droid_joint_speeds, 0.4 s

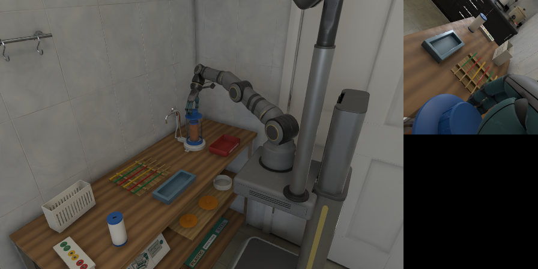R joints 25 64 3 28 32 101 -110, 561 -125 210, 0 0 -100, 2 100 0, 42, tips 12 10 105, 18 65 106, 2 64 106. Torso joints 570. Base. Camera -166 954 783, 47 -74 -48, -85 -52 -2

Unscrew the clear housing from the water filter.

[0.00, 0.03, 0.00, -0.06, -0.01, 0.03, -0.01, 0.36, -0.001, -0.015, 0.000, 0.000, 0.014, 0.001, 0.001, 0.016, 0.001, 0.000, 0.000, 0.000, 0.000]
